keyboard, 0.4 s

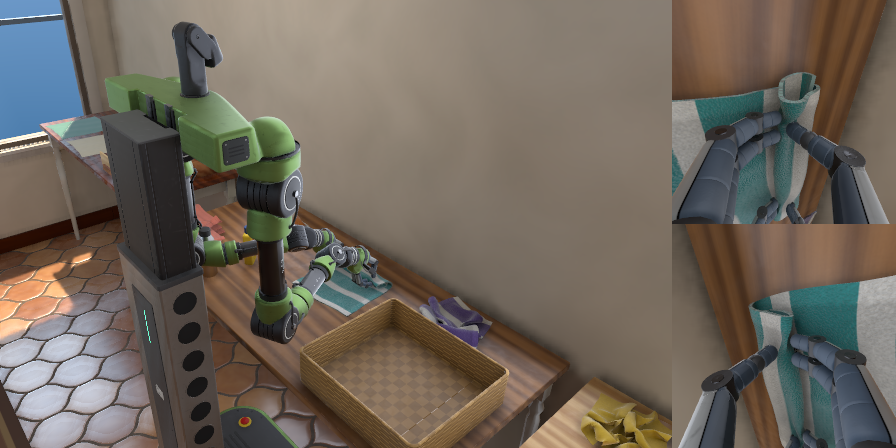R 127 1081 1582, 39 85 34, -65 52 -55, 14, tips 0 -16 146, 12 16 147, -12 15 146. L 11 1082 1696, 39 86 34, 65 -52 56, 5, tips 0 11 143, 12 -11 145, -12 -11 145. Base. Camera 1920, 0 48 88, 100 -1 0

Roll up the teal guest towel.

R> a3 s3 k4 j4 z15 thumb 0 -8 0 index 0 7 0 middle 0 7 0 L> a4 s2 k4 j4 z13 thumb 0 10 3 index 0 -9 2 middle 0 -10 2
